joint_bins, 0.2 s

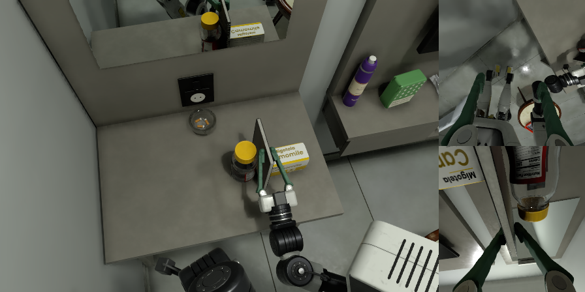R joints 12 10 -13 124 60 8 173, 473 -499 186, 67 -68 31, 71 70 1, 12. L joints 159 -9 -90 100 -75 35 -156, 378 -93 312, -1 0 -100, 0 -100 0, 124. Torso joints 377. Camera 333 -45 1120, 25 -38 -89, -84 -55 0

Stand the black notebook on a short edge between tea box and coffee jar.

128 128 128 128 128 128 128 83 128 128 128 128 128 128 128 255 128
